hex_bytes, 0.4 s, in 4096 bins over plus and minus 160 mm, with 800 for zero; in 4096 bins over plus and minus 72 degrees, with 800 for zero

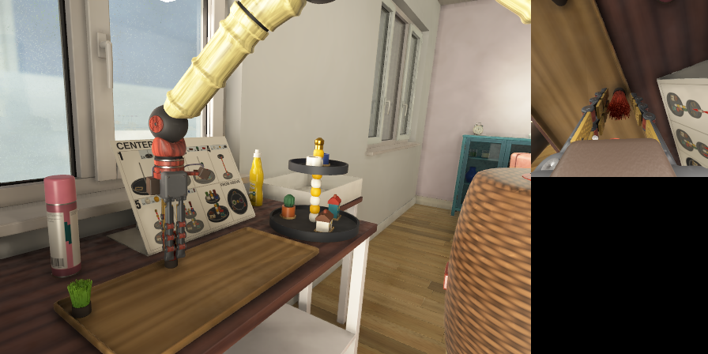R -206 305 700, 0 100 -1, -56 1 83, 43. Base. Camera 361, 1 19 98, 100 -4 0

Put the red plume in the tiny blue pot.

8028057FE7F57F8800C33800800800
